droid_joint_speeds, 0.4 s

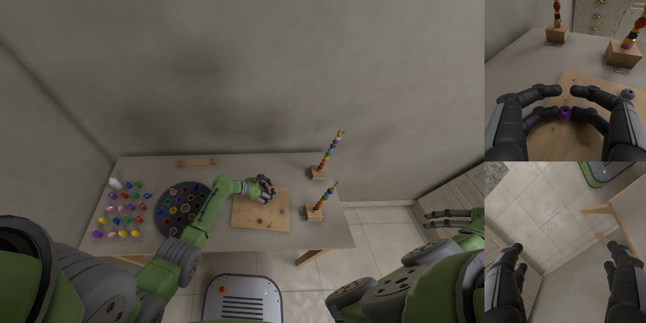R joints 63 5 79 23 128 137 6, 300 -634 219, 0 0 -100, 51 86 0, 126, tips 18 -74 147, 18 74 147, -18 74 147, -18 -74 147. L joints -15 -8 38 45 77 -63 23, 520 -105 30, 28 -80 -53, -95 -33 0, 10, tips 18 13 129, 18 -12 129, -18 -16 131, -18 17 131. Torso joints 779. Base. Camera 105 2 816, 58 4 -81, 6 -100 0

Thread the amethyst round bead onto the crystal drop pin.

[0.00, 0.00, 0.00, 0.00, 0.00, 0.00, 0.00, 0.00, 0.000, 0.000, 0.000, 0.000, 0.000, 0.000, 0.000, 0.000, 0.000, 0.000, 0.000, 0.000, 0.00, -0.06, 0.07, 0.05, -0.03, -0.04, 0.08, 0.88, 0.000, 0.000, 0.000, 0.000, 0.000, 0.000, 0.000, 0.000, 0.000, 0.000, -0.002, 0.000, 0.000, 0.000, 0.000, 0.000]
